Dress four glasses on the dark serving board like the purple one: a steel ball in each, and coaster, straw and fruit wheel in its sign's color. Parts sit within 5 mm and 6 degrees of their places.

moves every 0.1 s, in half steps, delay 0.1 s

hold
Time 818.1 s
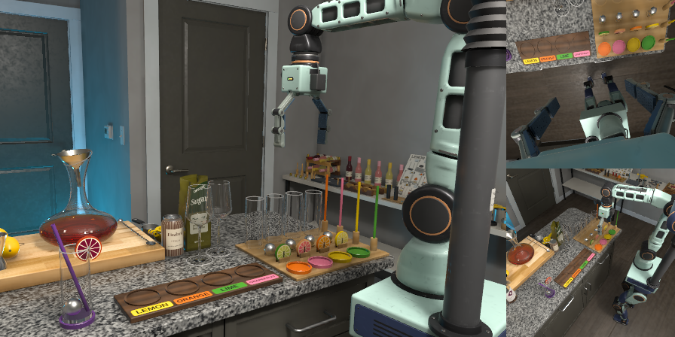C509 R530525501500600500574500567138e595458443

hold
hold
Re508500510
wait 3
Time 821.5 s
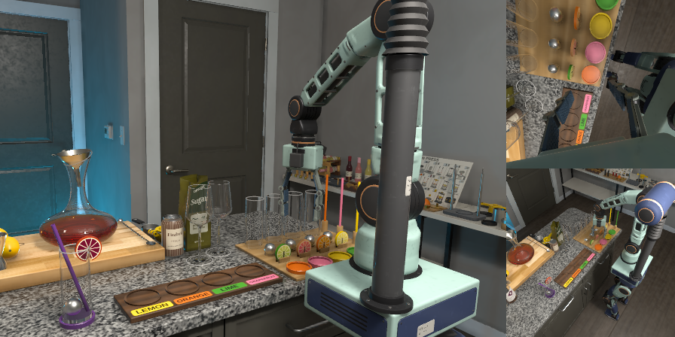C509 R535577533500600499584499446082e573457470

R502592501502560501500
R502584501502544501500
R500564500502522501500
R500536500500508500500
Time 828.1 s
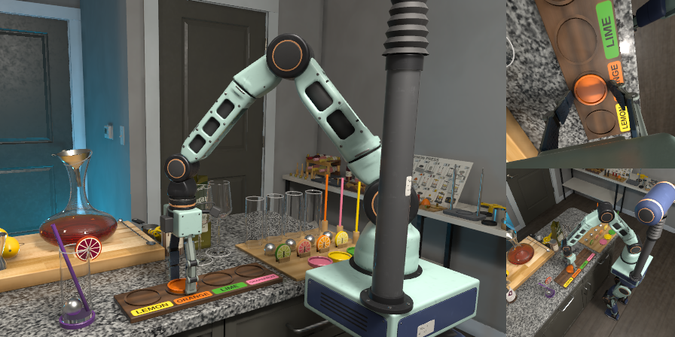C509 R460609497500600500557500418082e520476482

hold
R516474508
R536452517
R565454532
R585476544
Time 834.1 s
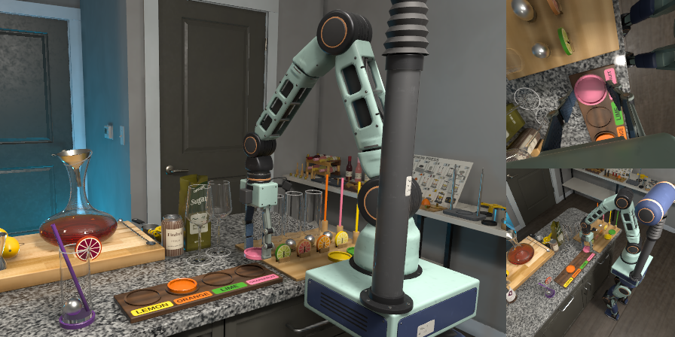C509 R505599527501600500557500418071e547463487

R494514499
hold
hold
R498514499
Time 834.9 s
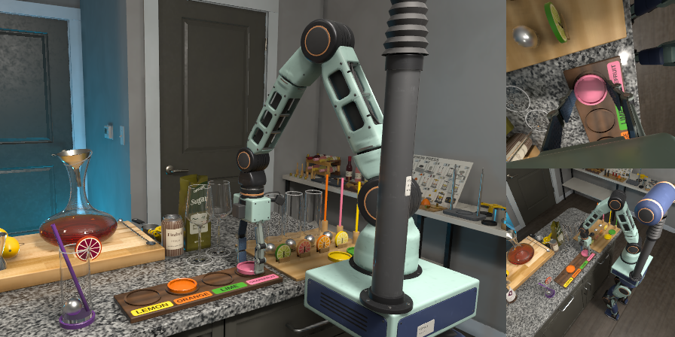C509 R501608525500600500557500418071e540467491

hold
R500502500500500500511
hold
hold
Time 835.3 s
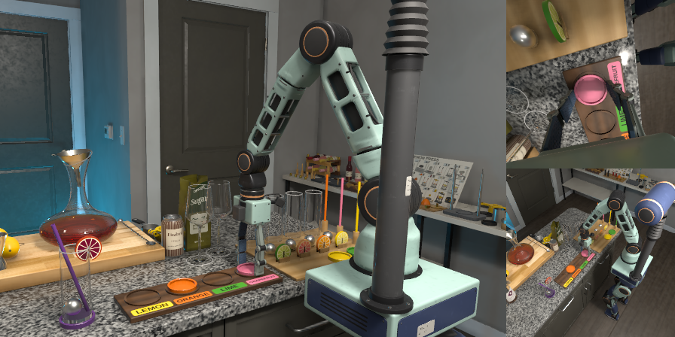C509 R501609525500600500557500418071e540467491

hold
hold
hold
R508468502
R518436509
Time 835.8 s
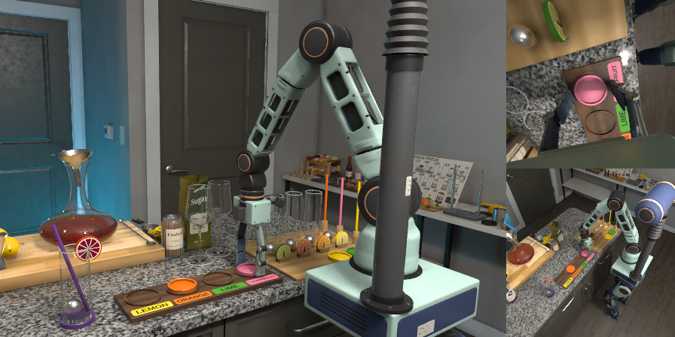C509 R501609525500600500557500418082e540467491

R543434518
R566450530
R583468540
R590482544
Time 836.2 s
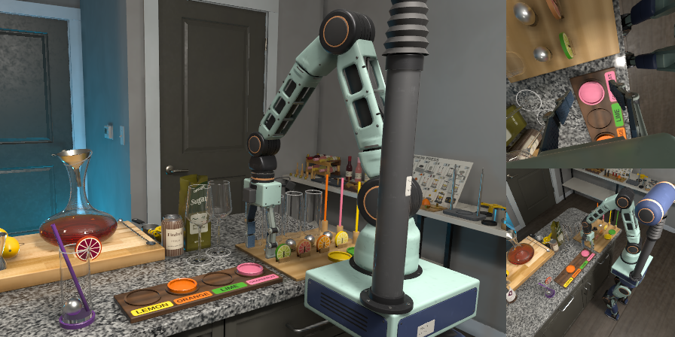C509 R510596530500600500557500418082e551462486

R594494545
R592498545
R592500545
R593500544
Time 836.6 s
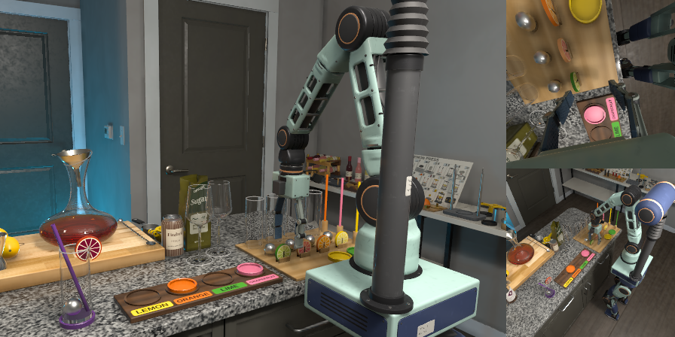C509 R529594539499600500557500418082e559460486

R591500543
R593498544
R591498543
R594500545
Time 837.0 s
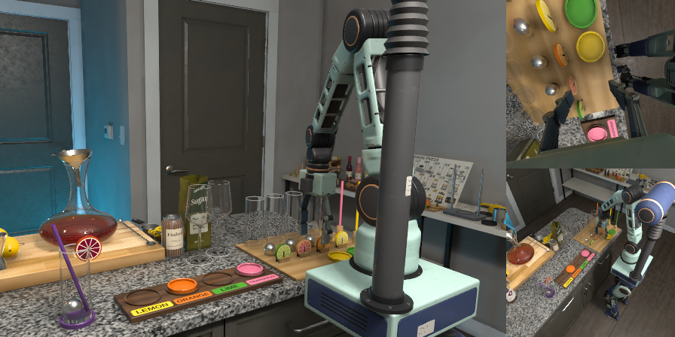C509 R549594549499600499557500418082e563461489

R592500545
R590500544
R591500543
R588506541
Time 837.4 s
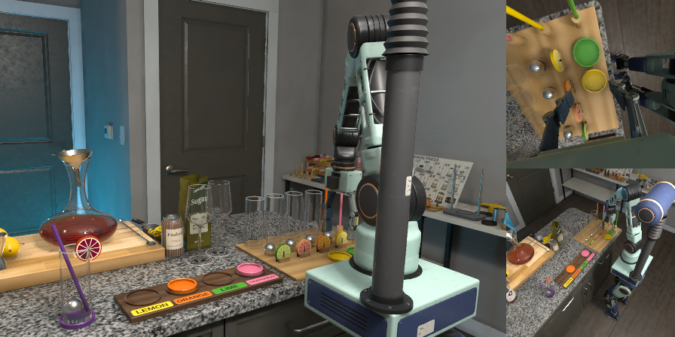C509 R569593559499600499557500418082e565462496

R568524534
R545538522
R522528511
hold
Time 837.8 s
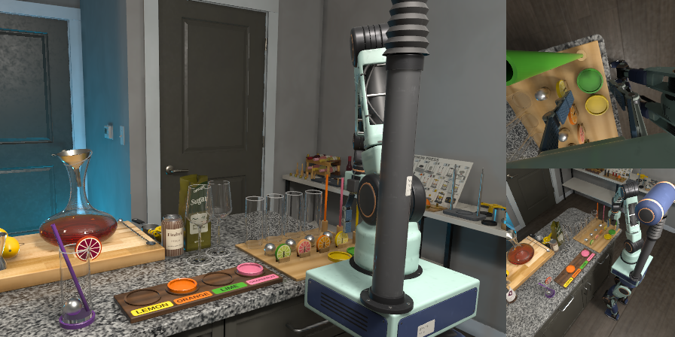C509 R584598567499600499557500418082e568466506

hold
hold
R497524501501500498500
R496546500e504514528
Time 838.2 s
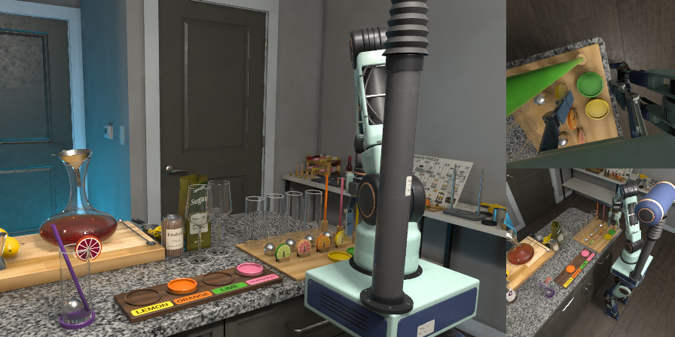C509 R585599567499600500557500418082e568467507

R496546500
R500534500
R500522500
R500514500
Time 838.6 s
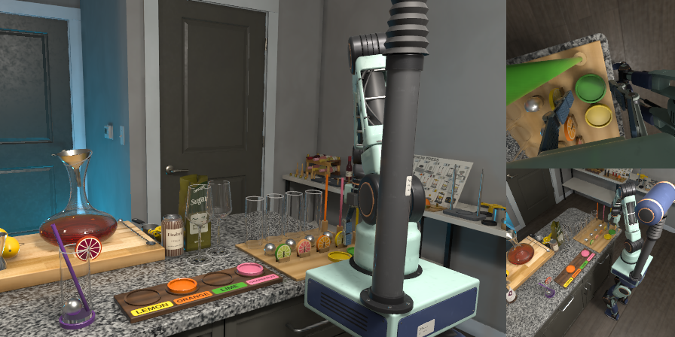C509 R584608567500600500557500418082e568470513

R500506500
hold
hold
R500500500500500500485
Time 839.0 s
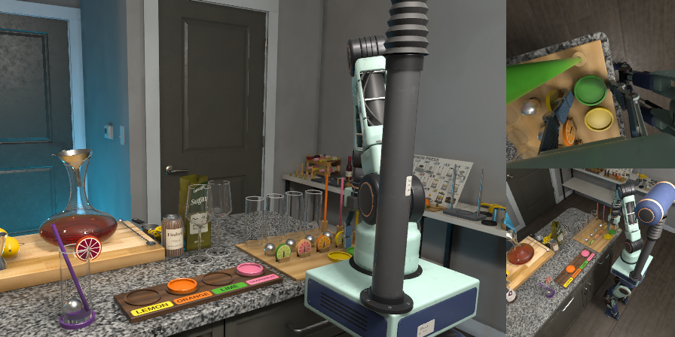C509 R584610567500600500557500418082e569471515

hold
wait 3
R500500500500500500495
hold
hold
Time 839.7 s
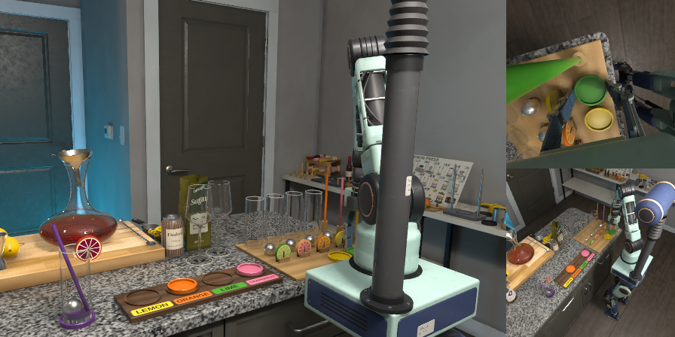C509 R584610567500600500557500418071e569471515

R493466496
R482434491
R458426477
R434442465
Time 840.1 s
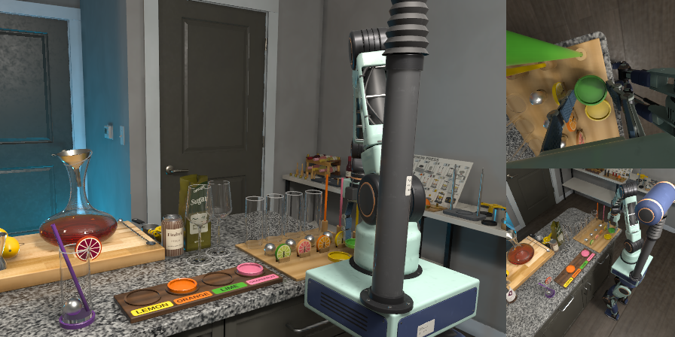C509 R582601565500600501557500418071e568467508

R416462457
R408478452
R408492452499500502500
R405498453
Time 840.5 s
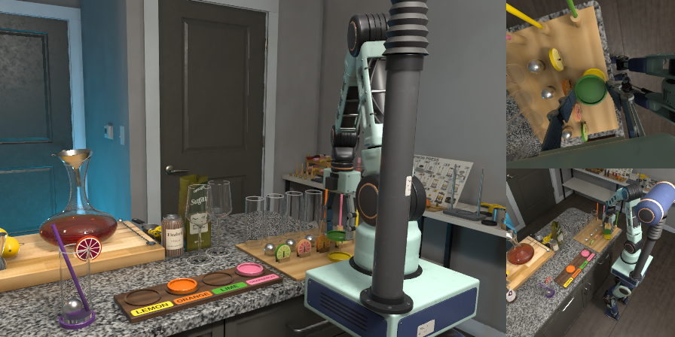C509 R564593556501600501557500418071e565462494

R405502453
R406500451
R404500450
R404500450
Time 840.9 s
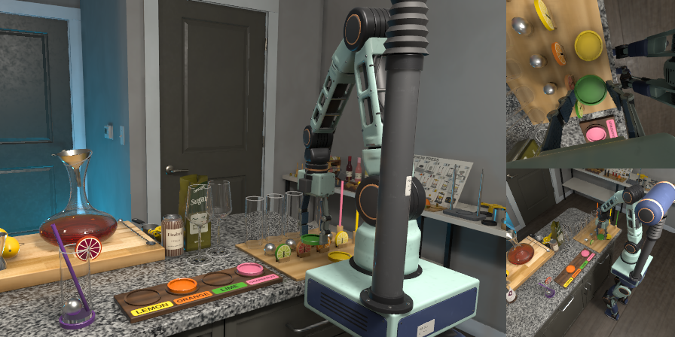C509 R544594545501600500557500418071e562460487

R403500451
R406500451
R404500450
R405500453
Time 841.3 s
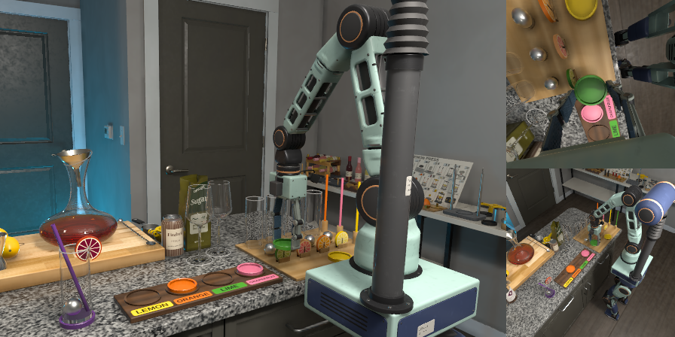C509 R523594534501600500557500418071e559460484

R405500453
R408500452
R406500451
R406502451
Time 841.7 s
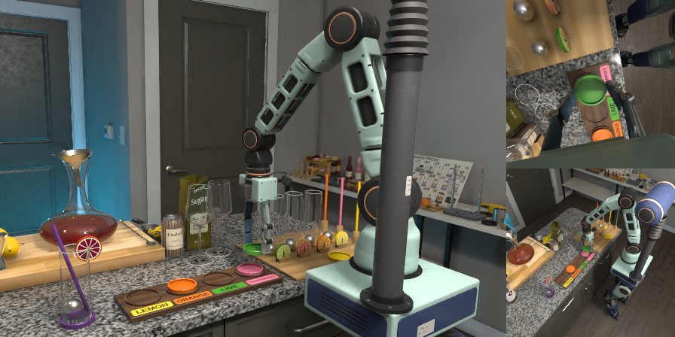C509 R503594523501600500557500418071e552461483

R408510452
R415520456
R440540469
R465552481
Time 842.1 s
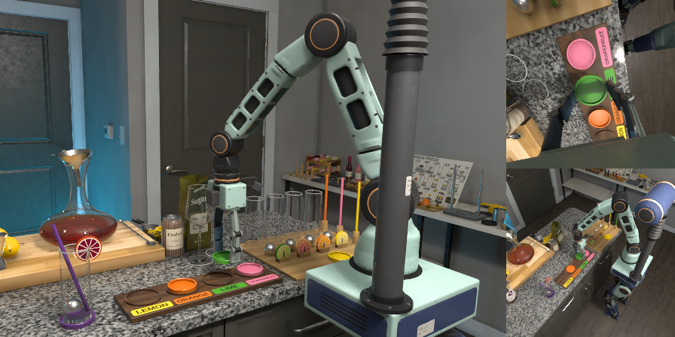C509 R484597513501600500557500418071e541465483

R485536494
hold
R502500501
hold
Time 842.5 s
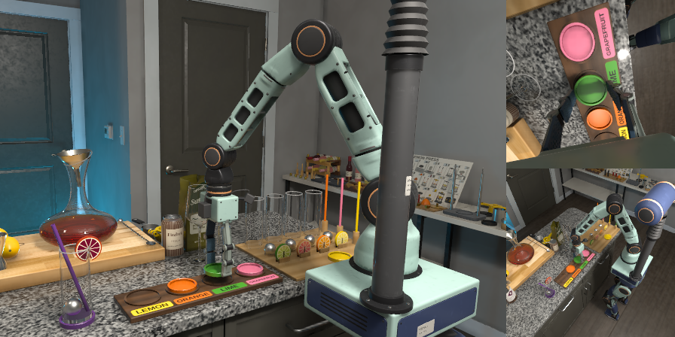C509 R481603511500600500557500418071e534468485

R500502500
R500514500
R499528502
R499526502
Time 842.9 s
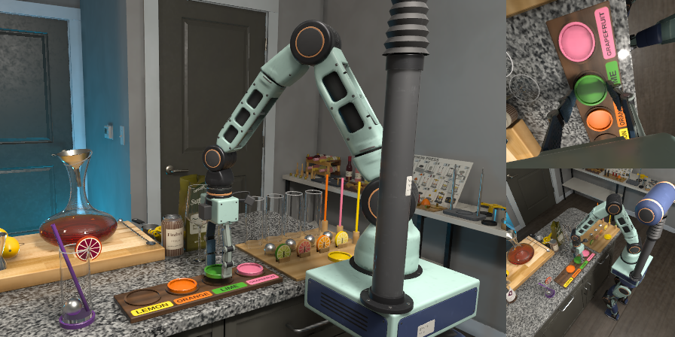C509 R481606511500600500557500418071e533468485

R502516501
R502506501
R500502500
hold
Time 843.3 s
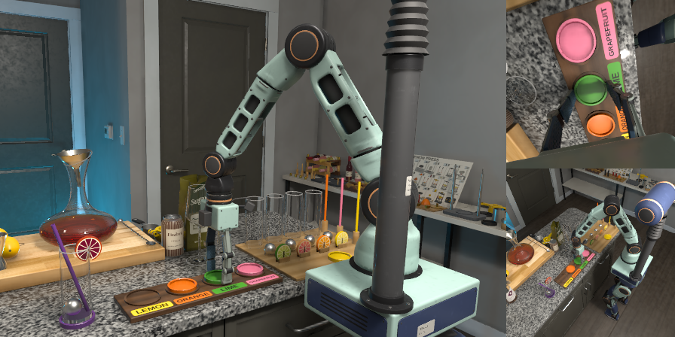C509 R481609511500600500557500418071e531470487

hold
R500500500500500500511
hold
hold
hold
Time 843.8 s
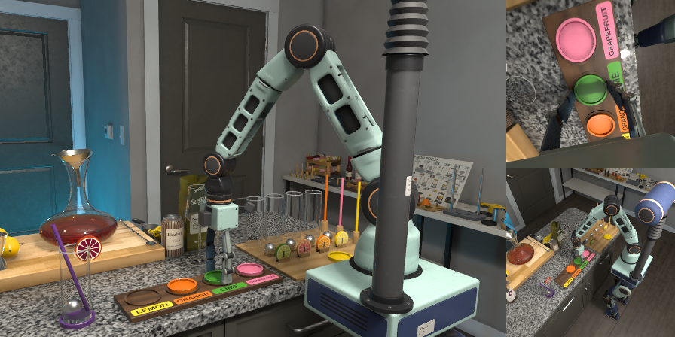C509 R481609511500600500557500418080e531470487

hold
hold
R510468503
R523438512
R551438524499504502500
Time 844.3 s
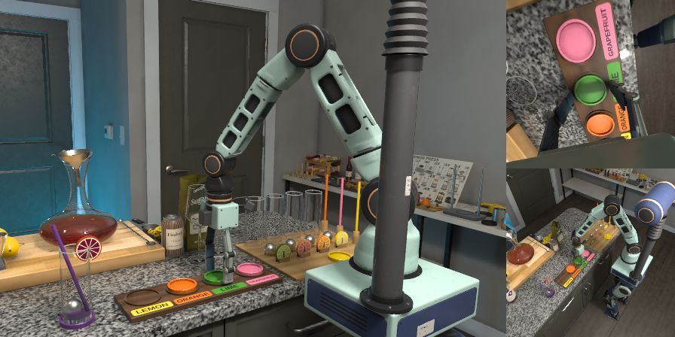C509 R482606512500600500557500418082e533469486

R576458536500508500500
R590476544498510499500
R592488545498508499500
R597496549501508498500
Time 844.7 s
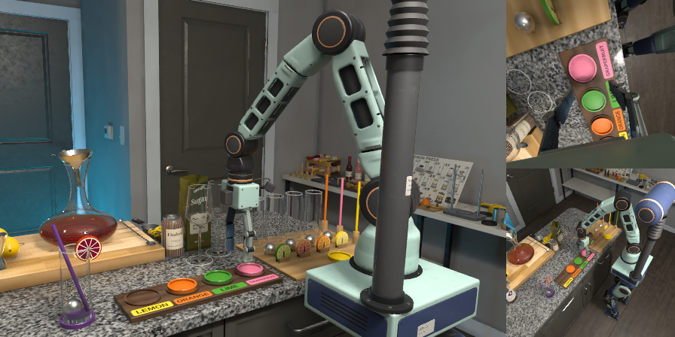C509 R496596519499600500553500415082e546463484

R593498546501508498500
R595496547501510498500
R595496547501510498500
R594496545501508498500
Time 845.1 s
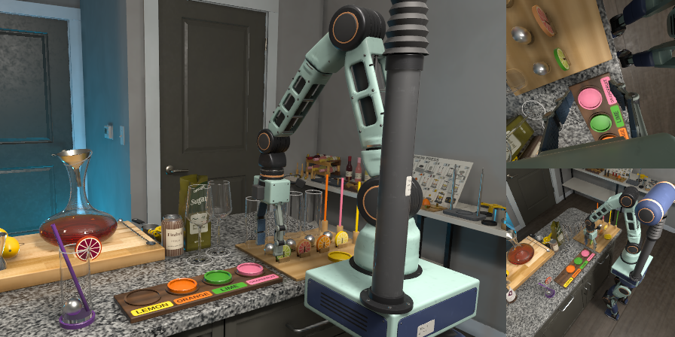C509 R516595529499600500547500412082e556461484

R594498545499508497500
R595496547499508497500
R595496547501510498500
R595496547501510498500
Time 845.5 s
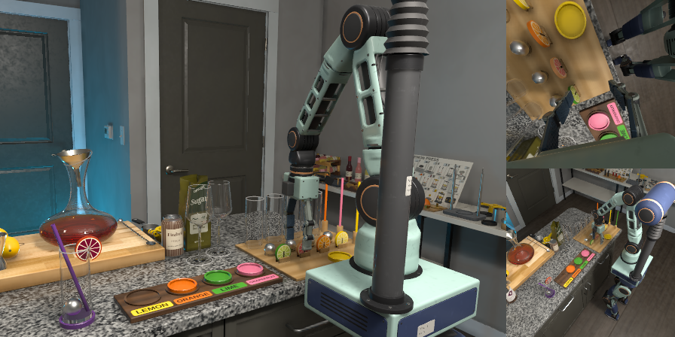C509 R537594540500600499542500409082e561460485

R596498546501508498500
R595500547501508498500
R590504544501508498500
R573520534
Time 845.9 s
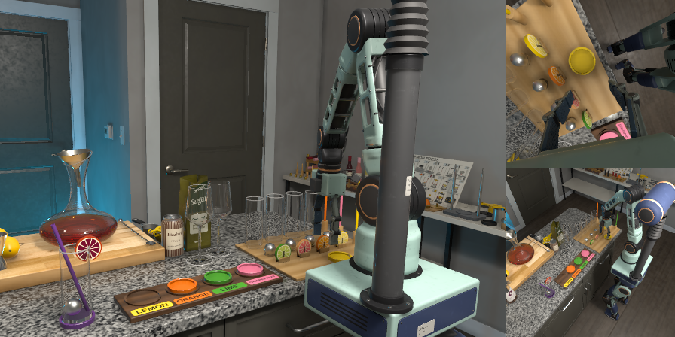C509 R557594550499600500536500407082e564460489

R547536523
R522528513
hold
hold
